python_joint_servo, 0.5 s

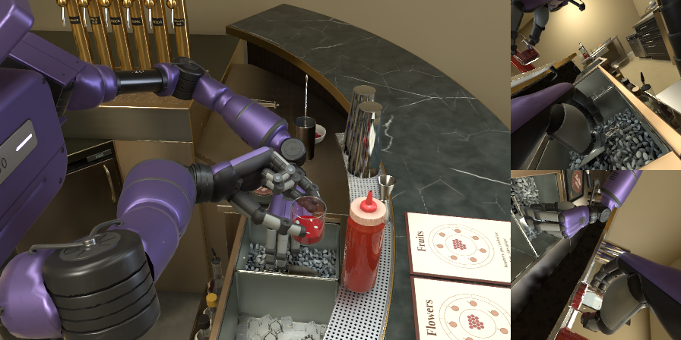R joints 107 4 -109 114 -161 76 -148, 750 148 1170, 91 -22 -36, 24 97 0, 74, tips 27 29 218, 42 129 219, 11 129 219, -18 75 98, -39 73 89. L joints 61 59 -81 87 133 -55 -88, 665 345 807, -1 -29 -96, -3 96 -29, 30, tips 26 -54 218, 42 -110 220, 11 -110 219, -17 -71 114, -37 -69 103. Torso joints 517. Camera 790 -718 1926, -14 80 -59, 99 15 -3
right.servo_j([1.866, 0.075, -1.898, 1.985, -2.804, 1.318, -2.588])
right.gripper.move(0.074)
right.move_thumb(0.027, 0.029, 0.218)
right.move_index(0.042, 0.129, 0.219)
right.move_middle(0.011, 0.129, 0.219)
right.move_ring(-0.018, 0.075, 0.098)
right.move_little(-0.039, 0.073, 0.089)
left.servo_j([1.065, 1.026, -1.421, 1.522, 2.328, -0.952, -1.528])
left.gripper.move(0.030)
left.move_thumb(0.026, -0.054, 0.218)
left.move_index(0.042, -0.110, 0.220)
left.move_middle(0.011, -0.110, 0.219)
left.move_ring(-0.017, -0.071, 0.114)
left.move_little(-0.037, -0.069, 0.103)
torso.move(0.517)

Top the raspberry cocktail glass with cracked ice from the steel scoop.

right.servo_j([1.867, 0.076, -1.898, 1.986, -2.803, 1.319, -2.588])
right.gripper.move(0.059)
right.move_thumb(0.028, 0.060, 0.212)
right.move_index(0.040, 0.114, 0.216)
right.move_middle(0.010, 0.114, 0.215)
right.move_little(-0.038, 0.072, 0.090)
left.servo_j([1.091, 0.942, -1.464, 1.411, 2.309, -1.020, -1.495])
left.move_middle(0.011, -0.111, 0.220)
left.move_ring(-0.017, -0.070, 0.115)
left.move_little(-0.037, -0.068, 0.104)
